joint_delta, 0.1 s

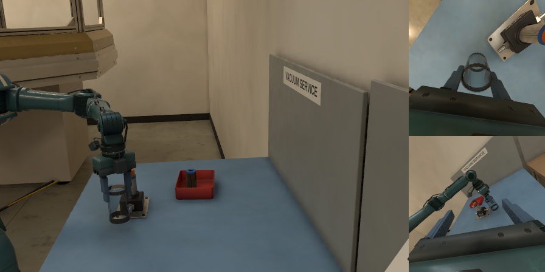R joints 11 17 -11 141 -124 61 10, 399 -40 283, 56 83 -8, 74 -54 -40, 110. L joints 84 32 -85 67 85 -89 16, 580 219 114, 0 -1 -100, 33 94 0, 57. Torso joints 399. Base. Camera 1398 -575 596, -52 81 -27, 84 54 -3

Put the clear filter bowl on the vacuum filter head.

R501500500501499501501500 L536510518510516450712491
